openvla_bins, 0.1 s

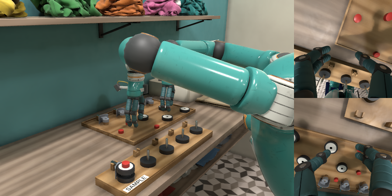R 91 29 1157, -1 96 29, -34 27 -90, 58, tips 0 -38 146, 12 37 147, -12 37 147. L -37 77 1003, 1 96 28, 34 -27 90, 58, tips 0 38 145, 12 -37 147, -12 -37 147. Base. Camera 468, 1 -95 -30

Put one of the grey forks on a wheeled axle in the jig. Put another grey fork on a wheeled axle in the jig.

117 125 142 128 119 125 119 128 128 128 128 128 128 128 128 128 116 126 141 128 119 125 119 128 128 128 128 128 128 128 128 128 128 128 128
